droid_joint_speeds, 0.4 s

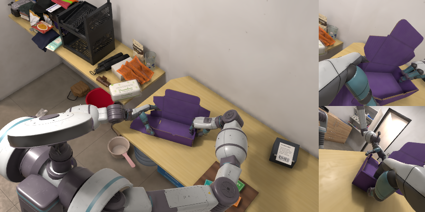R joints 72 38 -68 65 121 -77 -92, 732 -173 937, -1 27 -96, -26 93 26, 0, tips 22 43 153, 25 69 153, 9 57 76. L joints 36 40 -46 109 28 -35 92, 672 25 944, 17 -83 -53, -97 -23 5, 119, tips 20 21 146, 29 -139 147, 5 -138 148. Torso joints 550. Base. Camera -294 -599 2486, 53 34 -77, 57 -82 3

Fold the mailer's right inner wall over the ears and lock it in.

[0.00, 0.00, 0.00, 0.00, 0.00, 0.00, 0.00, 1.00, 0.000, 0.000, 0.000, 0.000, 0.000, 0.000, 0.000, 0.000, 0.000, -0.06, 0.16, 0.06, 0.18, -0.19, -0.23, 0.07, 0.00, 0.000, 0.002, 0.000, 0.000, -0.004, -0.002, 0.000, -0.006, -0.001, 0.000, 0.000, 0.000, 0.000]
